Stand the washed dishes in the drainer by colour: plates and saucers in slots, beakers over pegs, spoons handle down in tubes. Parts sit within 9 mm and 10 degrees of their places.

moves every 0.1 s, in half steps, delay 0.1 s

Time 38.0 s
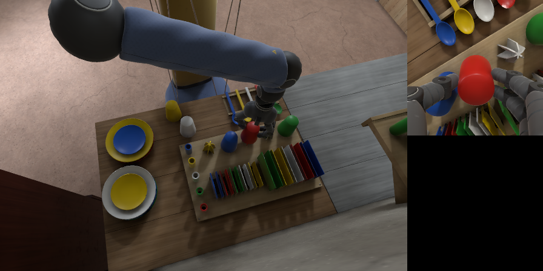C566 R548705346500600500595500468048t500464677i515534678m485536678e453570333

R500520502
hold
hold
hold
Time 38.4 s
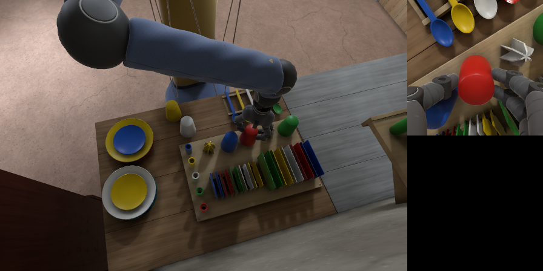C566 R548708346500600500595500468048t500464677i515534678m485536678e452572333

R502498502t500505499i500496499m500496499
Rt500499500i500499500m500499500
Rt500498500i500502500m500501500
Rt500498500i500503500m500503500
Rt500497500i500504500m500504500
Rt500493500i500508500m500508500
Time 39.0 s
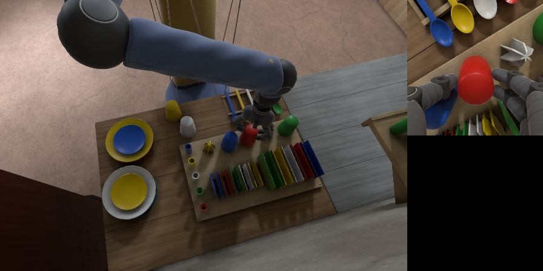C566 R548708346500600500595500468054t500461677i515537678m485538678e453572333

Rt500486500i500515500m500514500
Rm500512500
hold
hold
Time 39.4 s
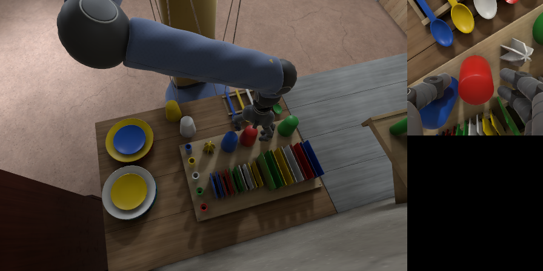C566 R548708346500600500595500468080t500448677i515551678m485551678e453572333

hold
hold
R500482502
R502456502
R486430505e476456496
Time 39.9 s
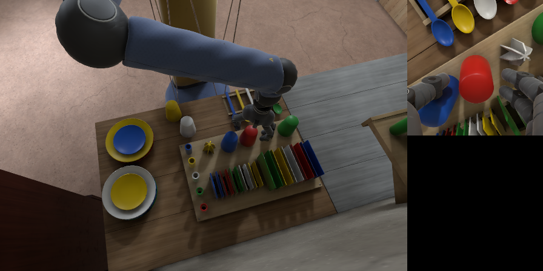C566 R548705346500600500595500468082t500447677i515552678m485552678e452570333

R453418511
R417428517
R388452523e392466503
R372476526e381480508
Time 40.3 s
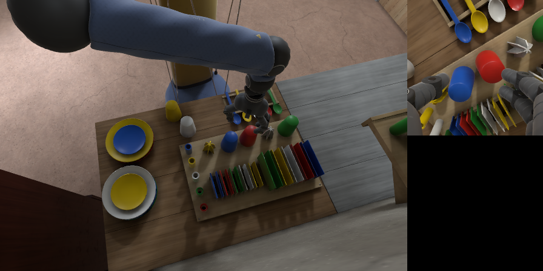C566 R533691348500600499595499468082t500447677i515552678m485552678e435560333

R368490527e375490514
R370500525e372500520
R370506525e374500526
R374516526
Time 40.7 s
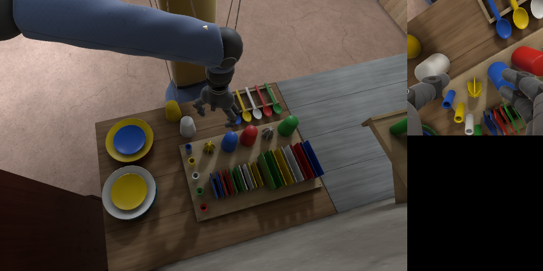C566 R504691353501600499595499468082t500447677i515552678m485552678e408558337

R378526526
R400536521
R437538514
R471530508e480516507
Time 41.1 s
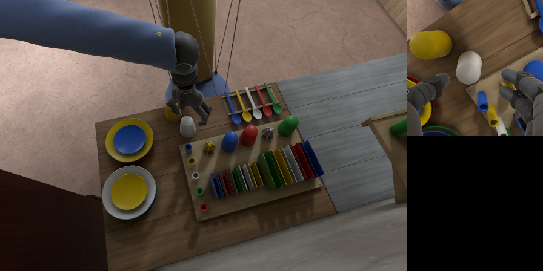C566 R483698357501600500595499468082t500447677i515552678m485552678e388563343

R494514504e494506502
hold
hold
hold
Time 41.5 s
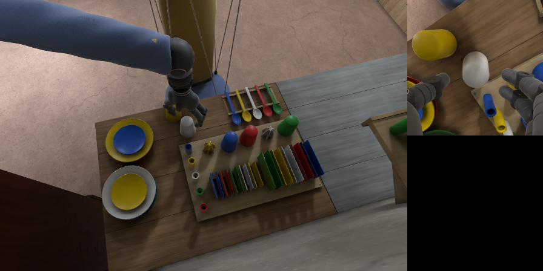C566 R482700357500600500595500468082t500447677i515552678m485552678e388564343

hold
R502522502t500504500i500496500m500496500
R506544502t500512500i500488500m500488500
R504554504t500512500i500488500m500488500
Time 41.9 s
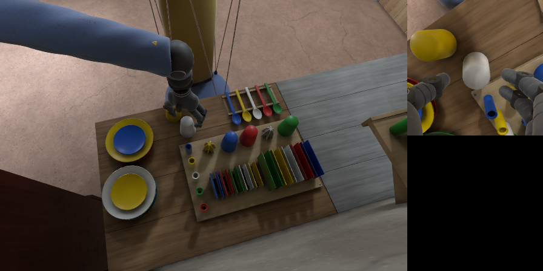C566 R483705357500600500595500468074t500451677i515548678m485548678e389567343

R502548502t500512500i500488500m500488500
R500528504t500512500i500488500m500488500e502520502
Rt500503499i500498499m500498499e498502502
R502496502t500506499i500495499m500495499
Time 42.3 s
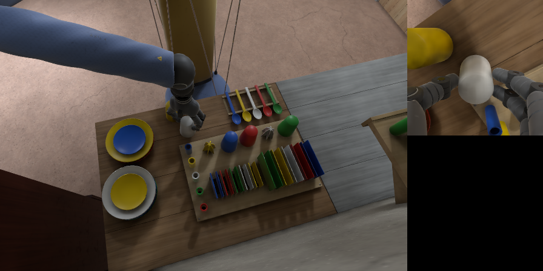C566 R483711357500600500595500468049t500464677i515535678m485536678e390571343

Rt500509497i500495498m500493498
Rt500510498i500493499m500491499
Ri500493499m500491498
Rt500509498
Rm500491498
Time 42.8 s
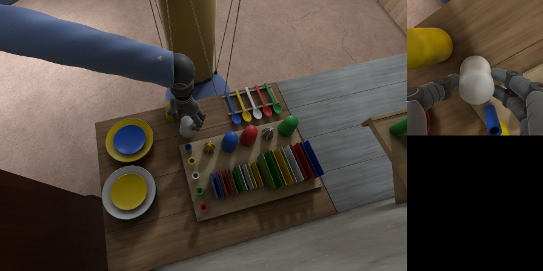C566 R483712357500600500595500468047t500465676i515533677m485536678e390571343

hold
hold
R502468502
R506438500
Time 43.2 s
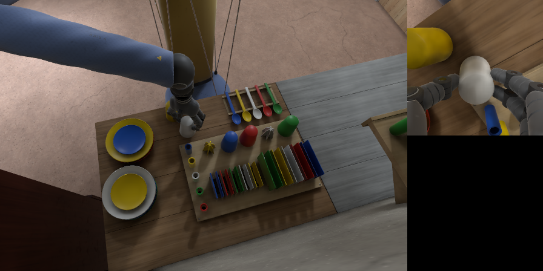C566 R483711357500600500595500468047t500465676i515533677m485536678e390570343

R522406499500502500500e500446498
R544392501500504500500e525436492
R574394497500506502500e559436480
R601408495500508502500e584446474
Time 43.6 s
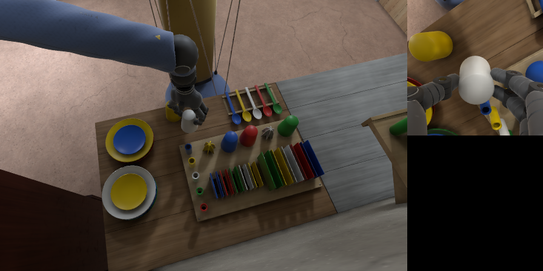C566 R489692357501600499594499466046t500465676i515533677m485536678e395557341

R621428492502508502500e604460471
R627446492502510500500e612472475
R631456493500510500500e616478478
R633466493500510500500e617486482
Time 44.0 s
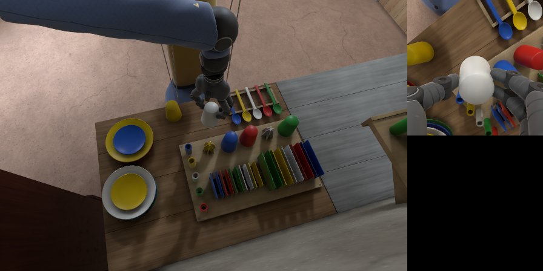C566 R514678355500600500591500459046t500465676i515533677m485536678e419550335

R635480495500510500500e621498486
R637490493498510498500e625506494
R637502493498510498500e620514498
R633514493500508500500e618524502
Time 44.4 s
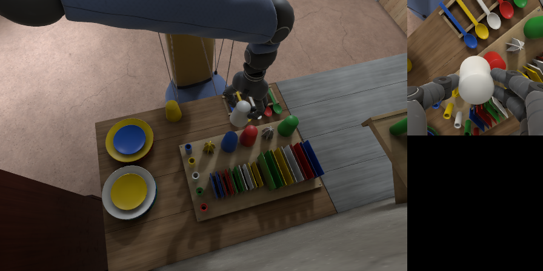C566 R542675353499600500588501453046t500465676i515533677m485536678e447550334

R625530492500506500500e618534508
R609550495e604544511
R572554499498502498500
R534546500
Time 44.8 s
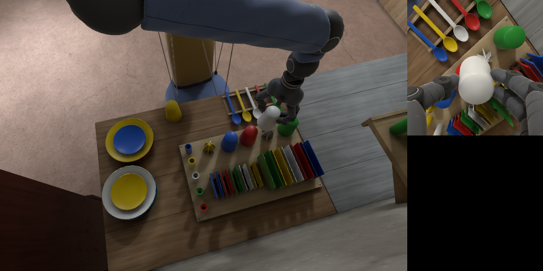C566 R567682351499600501586502449046t500465676i515533677m485536678e469557336

R508528501
R500510502
hold
hold
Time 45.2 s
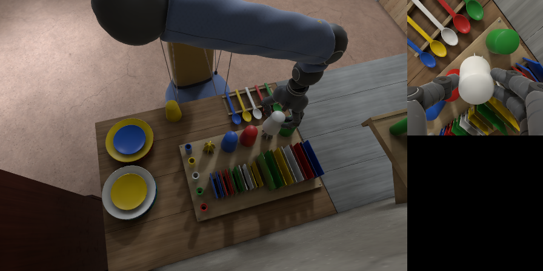C566 R569688351500600500586501449046t500465676i515533677m485536678e470560336

R504524504
R504552506
R501574508e514548503
R502576504
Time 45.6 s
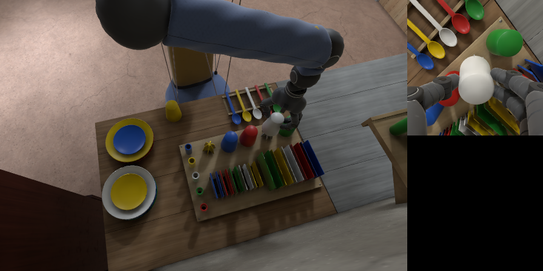C566 R570695352500600501586501449046t500465676i515533677m485536678e472567336

R502564502
R500546504
R500522502
R500506504
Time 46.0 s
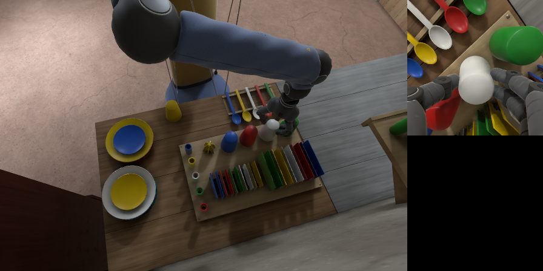C566 R570708352500600500586501449046t500465676i515533677m485536678e474574337

hold
hold
Rt500507499i500495499m500494499
Rt500502500i500498500m500498500
Rt500499500i500501500m500501500
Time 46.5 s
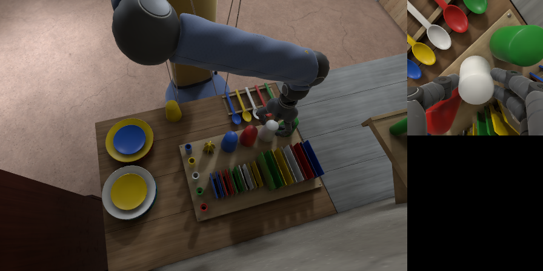C566 R570708352500600500586500449047t500465676i515533677m485536678e473574336

Rt500498500i500502500m500502500
Rt500497500i500504500m500503500
Rt500496500i500505500m500504500
Rt500488500i500512500m500512500
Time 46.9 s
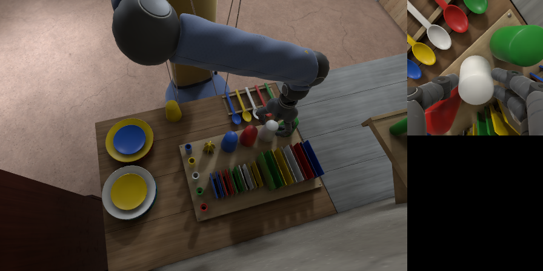C566 R570708352500600500586500449052t500462677i515536678m485538678e474574337

Rt500486500i500515500m500513500
hold
Rt500494500
hold
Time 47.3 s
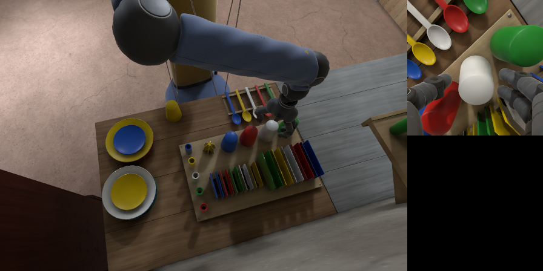C566 R570708352500600500586500449079t500448677i515550678m485551678e474574337

hold
R500494502
R500472502
R496446504e490464497
R471426510
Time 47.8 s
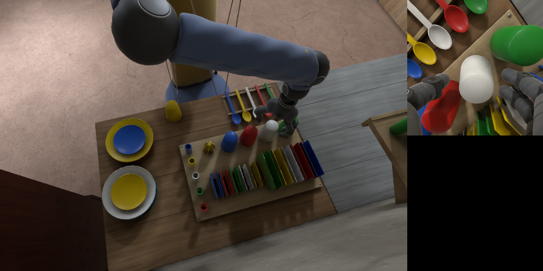C566 R570705352500600500586500449081t500447677i515551677m485551678e472570336

R441424516
R406446526
R384464528e393472487
R374480532e386480490
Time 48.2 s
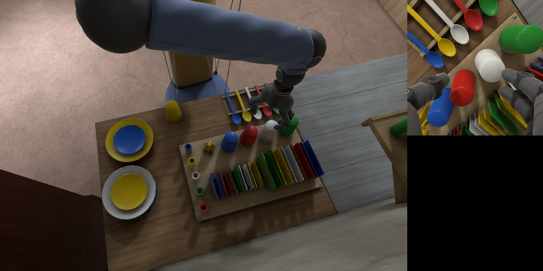C566 R555692356500600500586500449082t500447677i515551677m485552678e454561333

R373488534e388490497
R376490532e386490500
R373498534e381498504
R374496532e377494510
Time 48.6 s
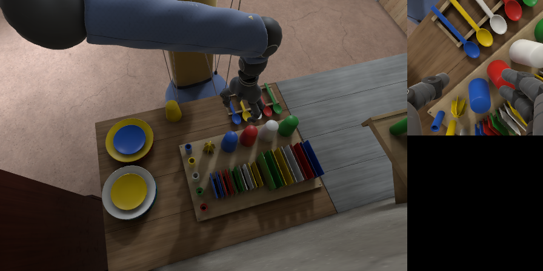C566 R528690361500600500586499449082t500447677i515551677m485552678e430559333

R373502534500500502500e379500516
R371506536e372512524
R374502532e372504530
R374512532e373510536
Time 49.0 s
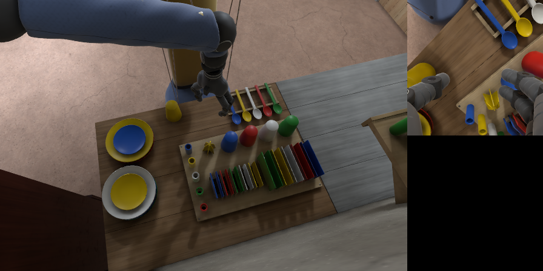C566 R501690368501600500586499449082t500447677i515551677m485552678e404560338

R378514532e371514543
R382524532e372522550
R394526529e382524554
R422530523e413524542
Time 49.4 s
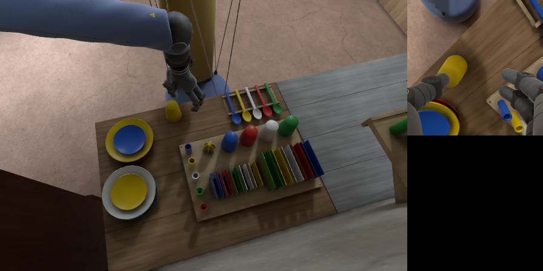C566 R475694374500600500586500449082t500447677i515551677m485552678e378563348

R453530515e444522526
R482516507
hold
hold
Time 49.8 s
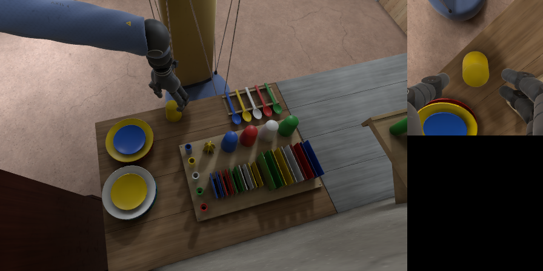C566 R466700376500600500586500449082t500447677i515551677m485552678e373566351

hold
R502522504t500504500i500495501m500496500
R502546504t500512500i500488501m500488500
R502554504t500512500i500488500m500488500
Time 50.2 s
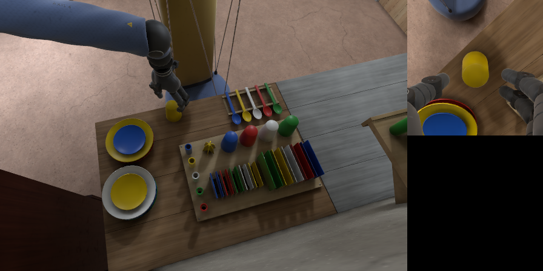C566 R466703377500600500586500449078t500449677i515549678m485550678e374570350

R502546502t500512500i500488500m500488500e500530502
R502528502t500512500i500488500m500488500e498516502
Rt500503500i500498500m500498500
Rt500506498i500496499m500496499
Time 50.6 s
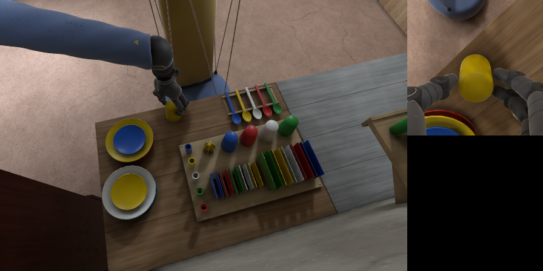C566 R466712376500600500586500449048t500464677i515535678m485536678e375573350

Rt500508497i500494498m500494498
Rt500509497i500493498m500492498
Rt500509499i500492499m500491499
Rt500508499i500493499m500492499
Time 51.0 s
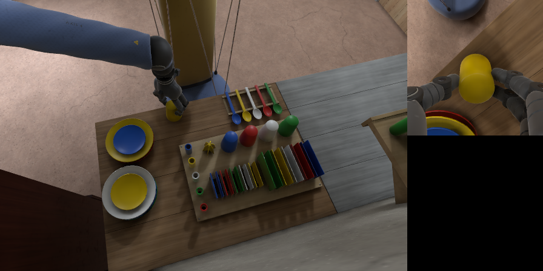C566 R466712376500600500586500449047t500465676i515534677m485535678e375573350

hold
Rt500509498
hold
R502492502
R502468502
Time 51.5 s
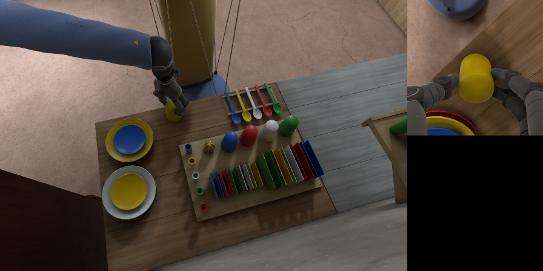C566 R466711376500600500586500449046t500465676i515533678m485535678e375573350

R508438497
R530420470e505446492
R558414442
R582422417
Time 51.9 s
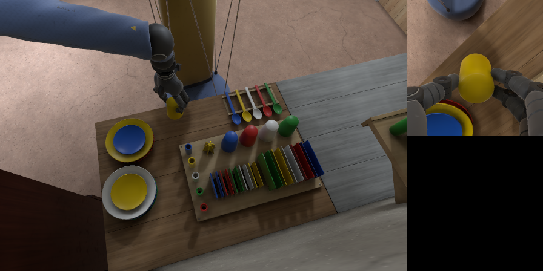C566 R472696370500600500586500449046t500465676i515533678m485535678e378563348

R590438408e566452470
R593450402e572458471
R593460402e572468473
R593472404e578484473
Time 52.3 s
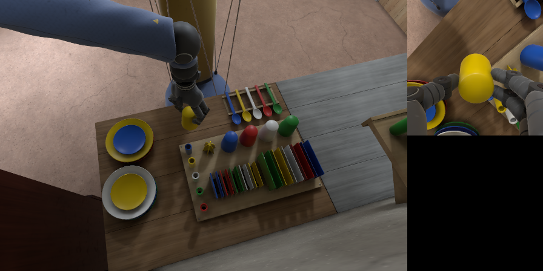C566 R491686349500600501586501449046t500465676i515533678m485535678e394554341

R588488410e578494475
R567508432
R541526461
R517520485
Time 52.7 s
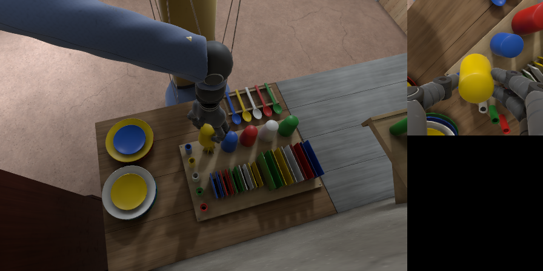C566 R505687334499600501586501449046t500465676i515533678m485535678e407555337

R504506496
hold
hold
R500524502
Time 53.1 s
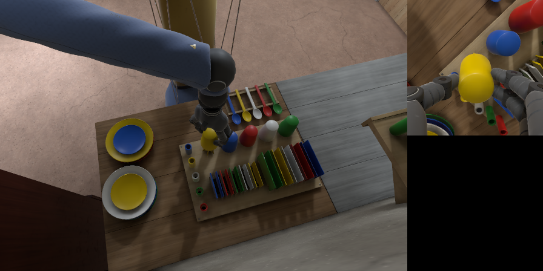C566 R506688333500600500586500449046t500465676i515533678m485535678e408556337

R498552500
R498574502e506546496
R500576502
R500566504
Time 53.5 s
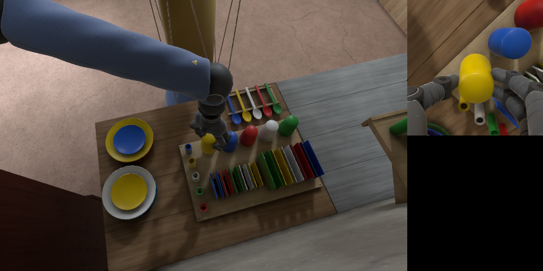C566 R506702333500600500586500449046t500465676i515533678m485535678e410564336

R502544502
R502522504
hold
hold
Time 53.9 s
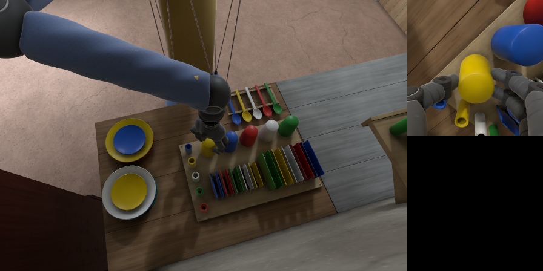C566 R506708333500600500586500449046t500465676i515533678m485535678e411568336

R500500502t500507498i500495499m500494499
Rt500502500i500498500m500498500
Rt500499500i500501500m500501500
Rt500498500i500502500m500502500
Rt500497500i500504500m500504500
Rt500496500i500505500m500504500
Rt500489500i500511500m500511500
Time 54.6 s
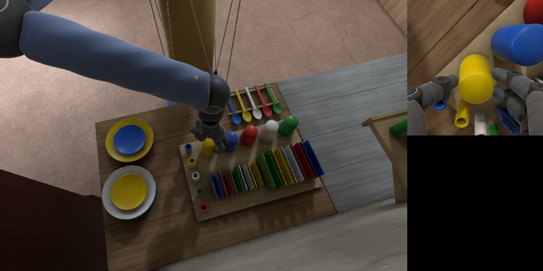C566 R506708333500600500586500449052t500462676i515536678m485538678e411569336

Rm500508500
Rt500493500m500506500
hold
R502492502
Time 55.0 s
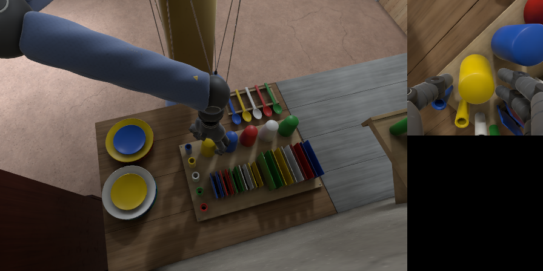C566 R506708333500600500586500449071t500452676i515546678m485546678e411569336

R502472502
R496446500e486468501
R477426488500496502500
R454418475500492502500
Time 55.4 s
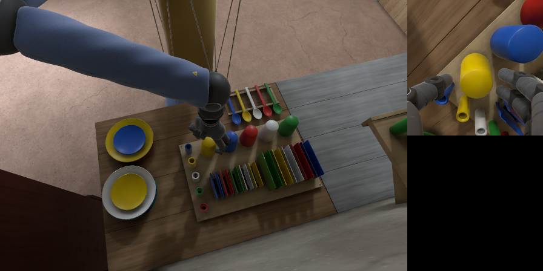C566 R505701332500600500586500449072t500452676i515546678m485546678e408562337

R425434457502486506500e443448518
R403454446501480510500
R396470439501472514500
R394478439503468518500e467470514
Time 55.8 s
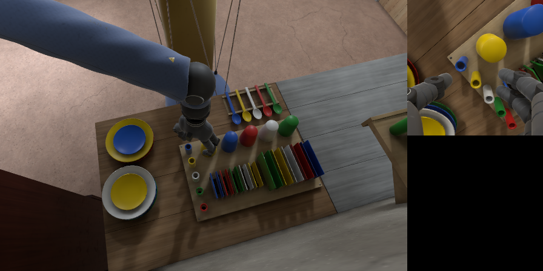C566 R487689323496600500592504460072t500452676i515546678m485546678e395553341

R396480439503464520500e479468511
R396482439501462520500e479474511
R394486441501460520500e479478511
R392488439501460520500e483484509
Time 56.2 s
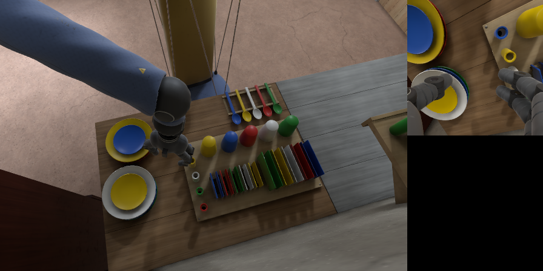C566 R465685309484599499598516486072t500452676i515546678m485546678e389546344

R390492439501462520500e483486509
R392496439501464518500e483490509
R392500439501468518500e481496509
R392504441501472516500e477500511
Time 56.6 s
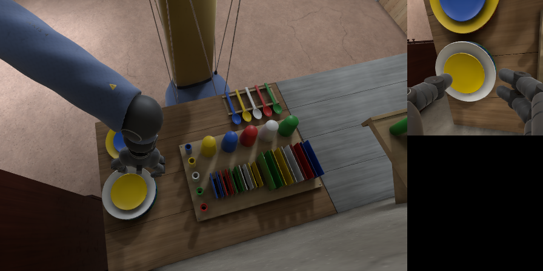C566 R441684296473596495595527513072t500452676i515546678m485546678e384544347

R396508443499480512500e471510512
R403514447497486508500e457540515
R424520463
R451524479
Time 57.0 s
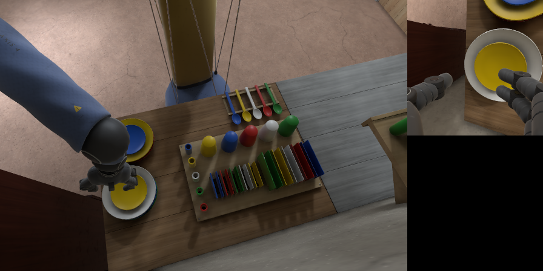C566 R420687283468594492591533525072t500452676i515546678m485546678e376548350

R481514491
hold
hold
hold
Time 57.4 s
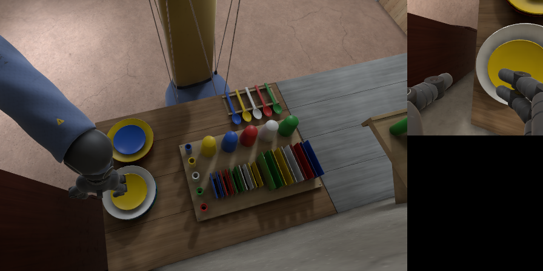C566 R415690281467594491591534525072t500452676i515546678m485546678e375549350

R492510501t500504500i500496500m500496500
R482524499t500512500i500488500m500488500e494532500
R478532499t500512500m500488500e486548503
R480530499500500500500t500512500i500488500m500488500e488544503
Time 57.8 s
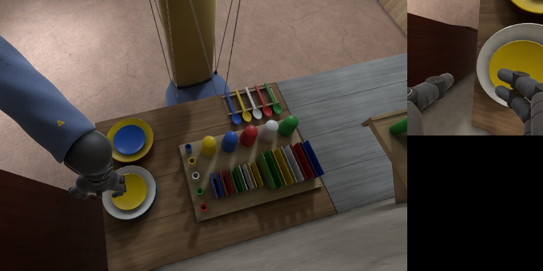C566 R413694281467594491591534525058t500459677i515540678m485540678e373554351

R480530501t500502500i500498500m500498500
R482528499t500505499i500496499m500496499
R484528499t500501500i500499500m500499500
R486530499t500505499i500497499m500496499
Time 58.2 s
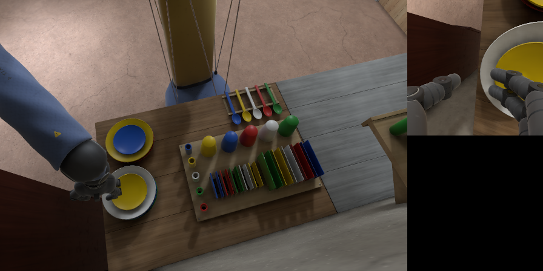C566 R409701280467594491591534525044t500466676i515533678m485533678e372559351

R490530501t500502501i500498501m500498501e492544501
R496526502t500502500i500499500m500499500e494544504
R500526504t500505499i500496500m500496500
R506522504t500499500i500499500m500499500
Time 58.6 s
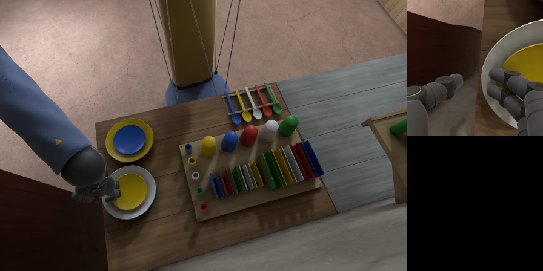C566 R407708280467594491591534525039t500469676i515531678m485531678e371566351

R514516507t500499500
R521508509
R531502510
R537498513
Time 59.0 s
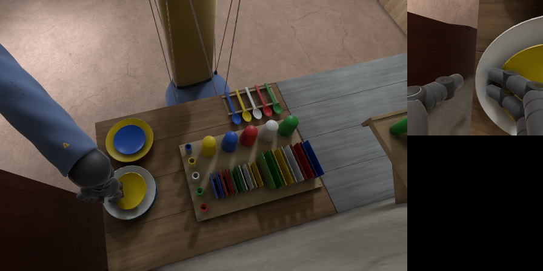C566 R410711281467594491591534525037t500469676i515529678m485529678e373568350

R539496513i500501501
R539496513m500502501
R539496513
R535494512
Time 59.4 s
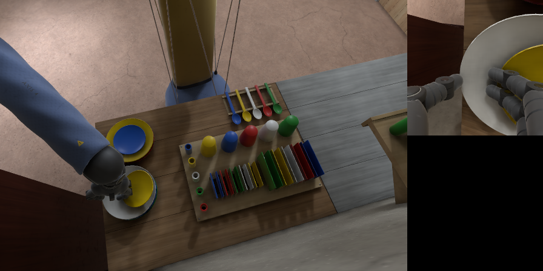C566 R418711283467594491591534525038t500469676i515530678m485530678e377568348

R523476510
R520458507
R547458515500500498500m500500499e521482489
R584472526e548484475
